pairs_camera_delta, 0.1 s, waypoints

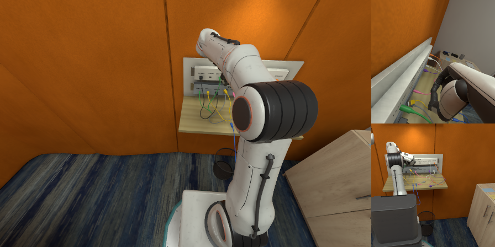R 262 -217 707, 15 45 88, 98 7 -20, 0, tips 23 60 153, 27 75 158, 9 64 91, -15 60 81, -31 58 73. Base. Camera 1418, 0 -67 -74

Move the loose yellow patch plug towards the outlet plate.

position x=+3 y=+27 z=-1 rotation rx=+0.0 ry=+0.1 rz=+0.3 thumb thumb_x=+1 thumb_y=-10 thumb_z=+1 index index_x=-1 index_y=+8 index_z=-2 middle middle_x=+0 middle_y=-1 middle_z=+5 ring ring_x=+1 ring_y=-4 ring_z=+6 little little_x=+1 little_y=-2 little_z=+7 | base forward=+0 left=+0 turn_left=+0.0
